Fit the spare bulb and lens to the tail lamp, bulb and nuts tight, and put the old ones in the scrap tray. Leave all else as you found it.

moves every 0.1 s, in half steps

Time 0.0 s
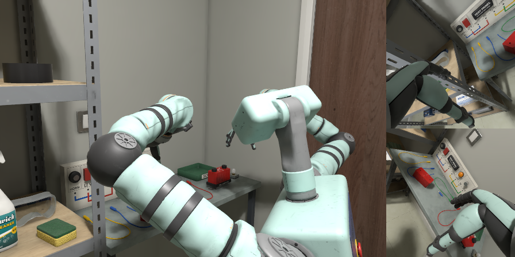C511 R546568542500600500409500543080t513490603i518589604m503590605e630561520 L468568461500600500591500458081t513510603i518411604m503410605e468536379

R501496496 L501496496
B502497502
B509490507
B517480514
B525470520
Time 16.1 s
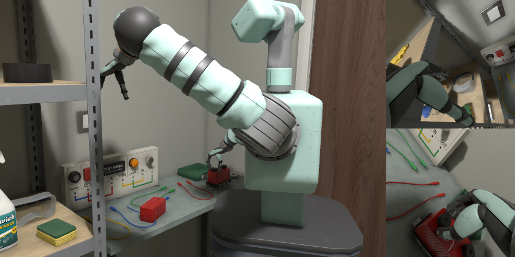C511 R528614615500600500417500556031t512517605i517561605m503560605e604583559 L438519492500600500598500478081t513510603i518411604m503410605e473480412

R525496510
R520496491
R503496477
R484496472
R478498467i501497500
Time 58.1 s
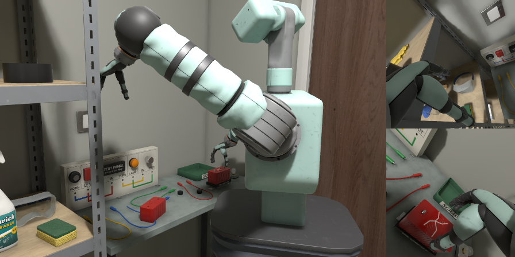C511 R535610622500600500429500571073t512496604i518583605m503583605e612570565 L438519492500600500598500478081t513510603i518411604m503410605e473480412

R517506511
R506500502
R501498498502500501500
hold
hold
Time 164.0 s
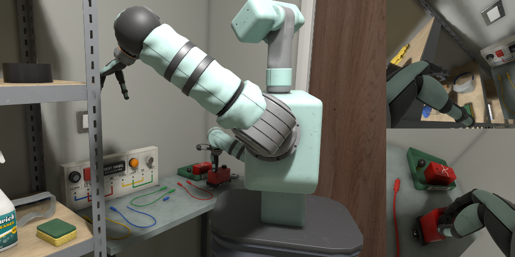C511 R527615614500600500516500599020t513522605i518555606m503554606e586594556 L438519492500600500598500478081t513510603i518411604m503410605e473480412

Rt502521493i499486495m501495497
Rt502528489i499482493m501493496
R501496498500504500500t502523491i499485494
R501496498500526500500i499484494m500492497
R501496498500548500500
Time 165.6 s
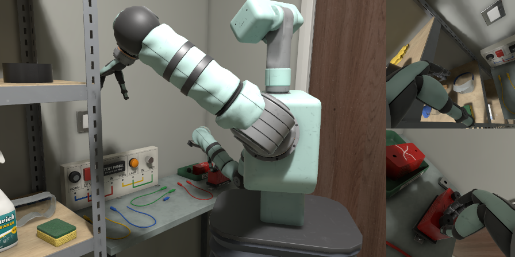C511 R527615615500600500575500566018t507523604i518553605m503554606e552601545 L438519492500600500598500478081t513510603i518411604m503410605e473480412

Rt499499500i500501500m500502500
Rt500499499i500502499m500502499
R502496497500500500500t500498500i499502500m500503500
Rt502493500i499506500m500506500
Rt504495500i499507500m500504500
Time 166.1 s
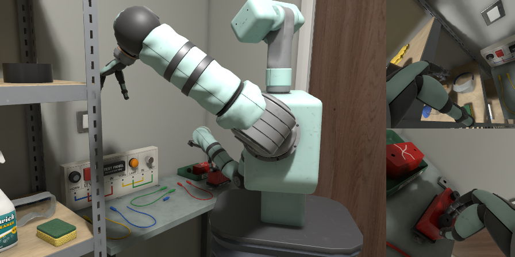C511 R528615614500600500576500566028t508518604i518558605m503559605e552601545 L438519492500600500598500478081t513510603i518411604m503410605e473480412

Rt505497500i500504500m501503500
hold
R501486498t502501500
R501470498
R501458493500498500500e467496494
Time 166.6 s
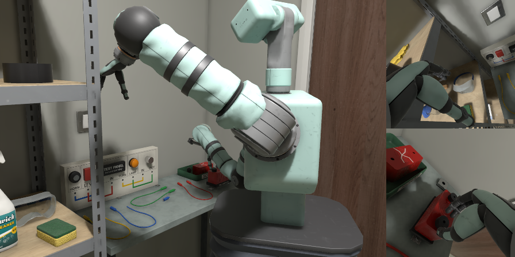C511 R527611614500600500575500566031t512517604i518561605m504561605e550601545 L438519492500600500598500478081t513510603i518411604m503410605e473480412

R496450486500492500500
R492450475500482500500t501494500i500506500m500506500
R487454464500470500500t501488500i500512500m500512500
R482456455500460500500t501484500i500516500m500516500
R480456448501456498500t500482500i500518500m500518500e492506471
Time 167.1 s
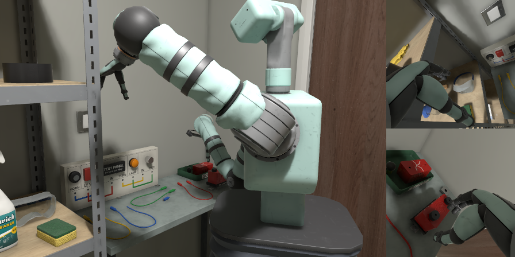C511 R524599606500600500556500583056t513505604i518574606m504574605e546601541 L438519492500600500598500478081t513510603i518411604m503410605e473480412

R480456448500454500500t500482499i500517499m500518500e483504466
R479456450500456500500t500487499m500513500e478502470
R482464458500464500500i500506499e477500477
R488474470498474499500e481498482
R495482481498484499500e486498489
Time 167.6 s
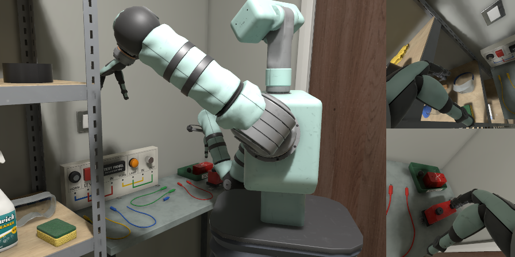C511 R519590595500600500525500597080t513490603i518588605m503589605e541602534 L438519492500600500598500478081t513510603i518411604m503410605e473480413

hold
hold
R501498498
hold
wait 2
R500496497
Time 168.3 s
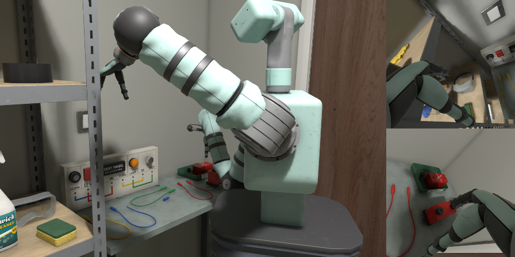C511 R519590595500600500524500597080t513490603i518588605m503589605e541602533 L438519492500600500598500478081t513510603i518411604m503410605e473480412

hold
hold
hold
hold
hold
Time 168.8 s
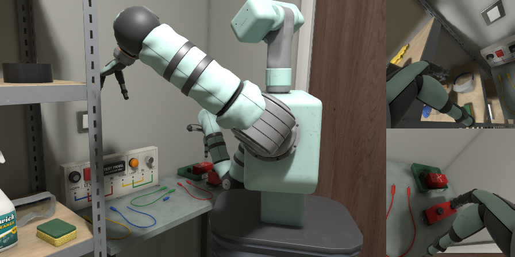C511 R519590595500600500524500597080t513490603i518588605m503589605e540602533 L438519492500600500598500478081t513510603i518411604m503410605e473480412

hold
hold
hold
hold
hold
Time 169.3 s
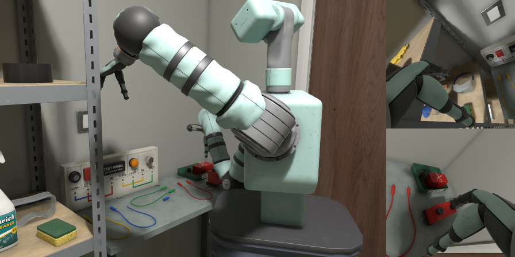C511 R519590595500600500524500597080t513490603i518588605m503589605e540602533 L438519492500600500598500478081t513510603i518411604m503410605e473480412

done
